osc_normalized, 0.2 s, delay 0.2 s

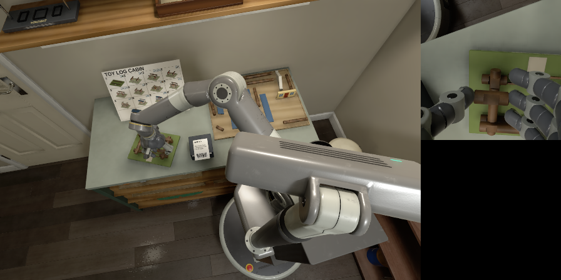R 468 457 101, -1 -1 -100, 48 88 -2, 43, tips 0 -33 176, 30 31 178, 0 33 178, -30 31 178. Base. Camera -70 266 1137, 45 -6 -89, -27 -96 -7

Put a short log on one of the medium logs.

[0.001, 0.003, -0.010, 0.000, 0.000, 0.000, 0.64, 0.000, 0.000, 0.000, 0.000, 0.000, 0.000, 0.000, 0.000, 0.000, 0.000, 0.000, 0.000, 0.000, 0.000, 0.000]
